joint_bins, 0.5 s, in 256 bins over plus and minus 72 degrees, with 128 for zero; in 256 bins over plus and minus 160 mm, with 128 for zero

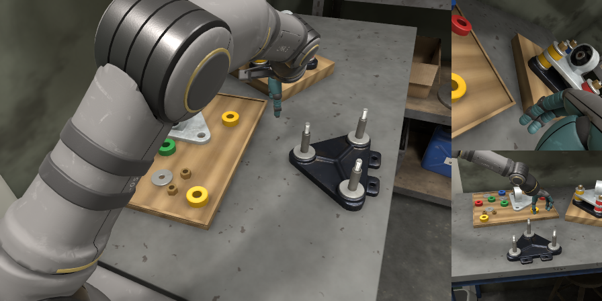R joints 32 39 25 82 12 32 -47, 611 -64 83, 1 0 -100, 93 38 1, 51, tips 13 7 105, 20 71 105, 5 71 105. Torso joints 531. Base. Camera 12 -246 516, 66 34 -67, 41 -91 -6

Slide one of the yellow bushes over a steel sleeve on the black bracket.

109 125 122 141 125 112 145 163 128 128 128 128 128 128 128 128 128 128 128 128 128
